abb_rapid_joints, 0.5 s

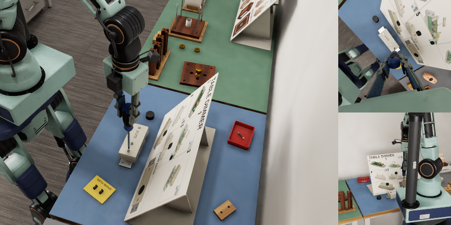R joints -47 9 -45 124 8 50 -82, 391 34 1079, 0 0 -100, 98 -18 0, 31. Torso joints 431. Base. Camera 710 -442 1750, -25 61 -76, 89 46 7
MoveAbsJ [-47.4,9.0,-44.9,123.9,7.9,50.2,-82.1], vmax, fine, tool0;
g_MoveTo 30.7;
Set_torso [431.1];
Set_base [0.0,0.0,0.0];

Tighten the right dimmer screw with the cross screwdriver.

MoveAbsJ [-46.7,9.7,-44.6,124.4,8.7,49.2,-83.3], vmax, fine, tool0;
g_MoveTo 0.0;
Set_base [-0.1,-0.1,0.0];
